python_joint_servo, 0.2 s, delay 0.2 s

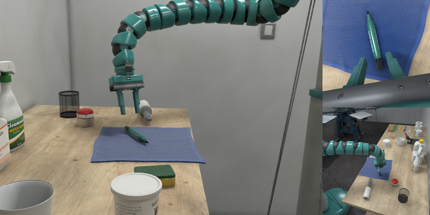R joints 77 31 -29 -3 22 -26 82, 650 -437 89, 9 33 -94, 96 -26 0, 42. Torso joints 817. Camera 1383 473 395, -67 -70 -24, -72 69 2
arm.servo_j([1.351, 0.533, -0.508, -0.061, 0.376, -0.460, 1.424])
arm.gripper.move(0.042)
torso.move(0.817)

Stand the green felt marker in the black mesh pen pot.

arm.servo_j([1.311, 0.520, -0.481, -0.069, 0.344, -0.443, 1.395])
